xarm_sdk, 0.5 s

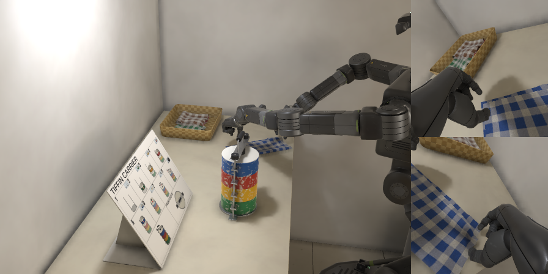R 570 -144 40, 3 10 -99, 94 -33 0, 24, tips 15 20 124, 15 74 125, 6 43 74, -10 40 66, -21 39 60. L 713 41 65, 10 -20 -97, -93 33 -16, 18, tips 15 -24 124, 15 -70 125, 7 -44 74, -10 -40 66, -22 -39 60. Base. Camera -251 1588 954, 53 -72 -44, -81 -59 0
right.set_servo_cartesian([569.8, -143.8, 40.4, -179.9, -5.9, 70.4])
right.set_gripper_position(216)
right.move_thumb(14.8, 19.5, 123.8)
right.move_index(14.7, 74.5, 125.1)
right.move_middle(6.5, 43.3, 74.1)
right.move_ring(-9.8, 40.2, 66.1)
right.move_little(-21.5, 38.8, 59.9)
left.set_servo_cartesian([713.4, 40.7, 65.1, -170.7, -8.9, -111.0])
left.set_gripper_position(157)
left.move_thumb(15.3, -24.2, 124.5)
left.move_index(15.2, -69.9, 125.5)
left.move_middle(6.5, -43.8, 74.0)
left.move_ring(-10.2, -40.1, 65.7)
left.move_little(-21.8, -38.7, 60.1)
base.move(0.0, 0.0, 0.0)

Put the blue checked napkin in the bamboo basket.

right.set_servo_cartesian([574.3, -145.3, 74.4, -179.9, -4.3, 77.0])
right.move_thumb(14.9, 19.6, 123.9)
right.move_index(14.7, 74.2, 125.1)
right.move_middle(6.5, 43.4, 74.3)
right.move_ring(-10.1, 40.2, 65.7)
right.move_little(-20.6, 39.2, 59.5)
left.set_servo_cartesian([692.7, 49.4, 119.1, -173.9, -5.1, -112.7])
left.set_gripper_position(155)
left.move_thumb(15.2, -24.3, 124.5)
left.move_index(15.2, -69.5, 125.4)
left.move_middle(6.4, -43.9, 74.2)
left.move_ring(-10.3, -40.0, 65.7)
left.move_little(-21.5, -38.8, 60.1)
base.move(0.1, 0.0, 0.0)
